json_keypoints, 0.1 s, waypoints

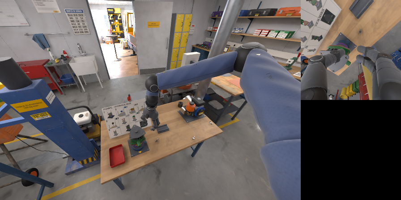R 607 11 255, -1 7 -100, -52 -85 -5, 34, tips 0 -29 176, 15 27 178, -15 27 178. Base. Camera 143 -5 884, 77 1 -63, 2 -100 0
{"arm": {"points": [609.0, 2.7, 374.9, 621.6, 33.6, 256.5, 593.3, -12.3, 253.8], "thumb": [0.0, -29.2, 176.2], "index": [15.2, 27.3, 177.7], "middle": [-15.2, 27.5, 177.9]}, "base": [0.0, 0.0, 0.000]}

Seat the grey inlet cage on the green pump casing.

{"arm": {"points": [598.1, 65.2, 393.9, 608.8, 93.1, 274.6, 585.1, 44.6, 273.3], "thumb": [0.0, -29.9, 176.2], "index": [15.2, 27.3, 177.6], "middle": [-15.2, 27.6, 177.9]}, "base": [-0.6, 0.4, 0.000]}
